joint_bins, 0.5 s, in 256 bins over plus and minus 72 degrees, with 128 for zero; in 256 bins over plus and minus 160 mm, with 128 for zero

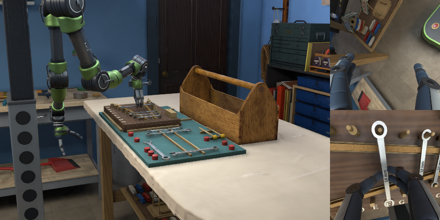R joints -36 19 85 26 -81 128, 490 123 1045, 2 -11 -99, -2 -99 11, 7, tips 0 -12 145, 12 12 147, -12 13 146. L joints 87 -5 59 -3 -71 -63, 161 452 744, 54 2 -84, -74 -47 -49, 126, tips 0 75 145, 12 -74 147, -12 -74 147. Torso joints 833. Base. Camera -150 -1919 1528, 35 91 -23, 93 -36 0

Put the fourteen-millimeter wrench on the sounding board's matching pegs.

128 128 125 129 130 127 0 128 124 130 128 131 130 128 130 129 128 128 128 128 128 128 255 128 128 128 128 128 128 128 128 128 128 128 128 128
